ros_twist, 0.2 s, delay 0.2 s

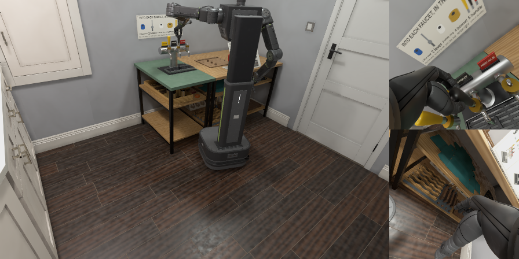R 164 -299 660, -7 -19 -98, 99 13 -10, 81, tips 13 -10 103, 18 89 104, 3 90 105, -11 90 102, -24 88 86. L 570 346 1082, 1 0 -100, -89 -46 0, 24, tips 13 -19 105, 20 -56 106, 6 -56 106, -8 -34 55, -18 -33 50. Base. Camera -1662 829 1515, 80 -25 -55, -27 -96 5

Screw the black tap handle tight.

right_twist: {linear: {x: 0.000, y: 0.000, z: 0.000}, angular: {x: 0.00, y: 0.00, z: 0.00}}
right_gripper: {position: 0.081}
right_thumb: {thumb_x: 0.000, thumb_y: 0.000, thumb_z: 0.000}
right_index: {index_x: 0.000, index_y: 0.000, index_z: 0.000}
right_middle: {middle_x: 0.000, middle_y: 0.000, middle_z: 0.000}
right_ring: {ring_x: 0.000, ring_y: 0.000, ring_z: 0.000}
right_little: {little_x: 0.000, little_y: 0.000, little_z: 0.000}
left_twist: {linear: {x: -0.005, y: 0.004, z: -0.005}, angular: {x: 0.00, y: 0.01, z: -1.94}}
left_gripper: {position: 0.007}
left_thumb: {thumb_x: 0.011, thumb_y: -0.078, thumb_z: -0.030}
left_index: {index_x: -0.009, index_y: 0.037, index_z: -0.018}
left_middle: {middle_x: -0.005, middle_y: 0.033, middle_z: -0.016}
left_ring: {ring_x: 0.000, ring_y: 0.004, ring_z: -0.007}
left_little: {little_x: 0.002, little_y: 0.002, little_z: -0.009}
cmd_vel: {linear: {x: 0.000, y: 0.000}, angular: {z: 0.00}}
